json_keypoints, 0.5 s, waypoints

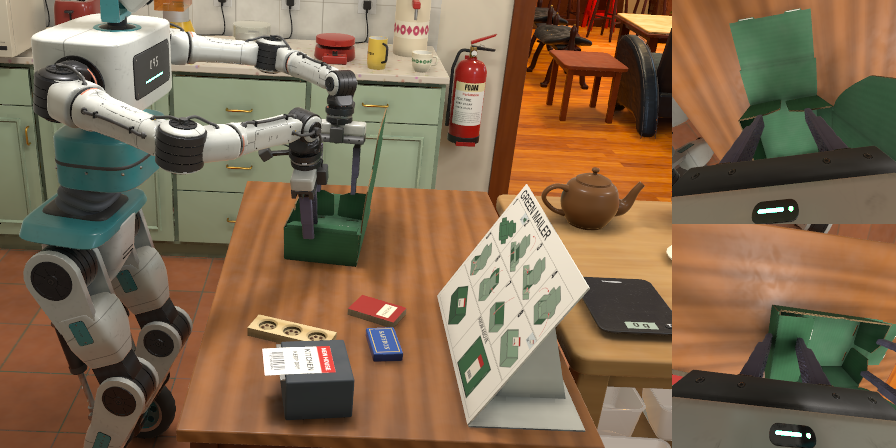R 516 -52 882, 5 23 -97, -4 97 23, 44. L 537 172 890, 2 -10 -99, 100 2 2, 76. Base. Camera 800 -1629 1614, -13 90 -41, 99 16 5
{"right": {"points": [510.9, -79.7, 998.2, 517.8, -83.5, 874.2, 514.9, -20.9, 888.9]}, "left": {"points": [534.8, 184.9, 1008.9, 585.0, 173.4, 890.3, 488.8, 171.6, 888.8]}, "base": [0.0, 0.0, 0.000]}

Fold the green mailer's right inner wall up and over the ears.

{"right": {"points": [476.6, -65.4, 950.7, 517.4, -96.7, 837.7, 515.5, -33.2, 837.3]}, "left": {"points": [536.1, 186.4, 993.7, 585.1, 174.8, 874.3, 487.3, 173.0, 874.4]}}
